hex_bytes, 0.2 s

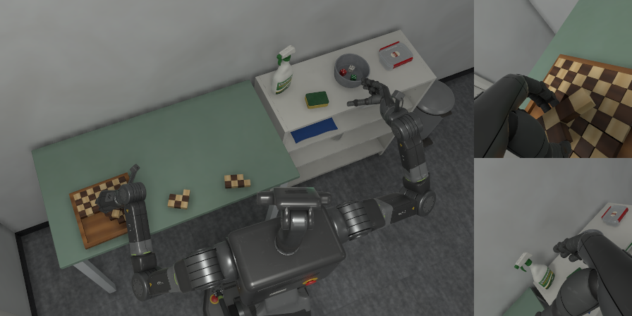R 438 1191 848, -78 44 44, 53 9 84, 96, tips 15 -12 123, 21 106 124, 4 106 125, -13 107 122, -28 104 102. L -413 1572 587, -3 100 1, 99 3 -12, 46, tips 15 -15 124, 24 -76 125, 6 -76 125, -10 -42 56, -22 -41 51. Base. Camera 1661, 3 89 45, 100 -3 0

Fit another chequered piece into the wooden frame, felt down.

8008008008008008000008008008008008008008008008008008008008008008006486388227FE80553FACB800800800800800800800800800800800800800800800800800800
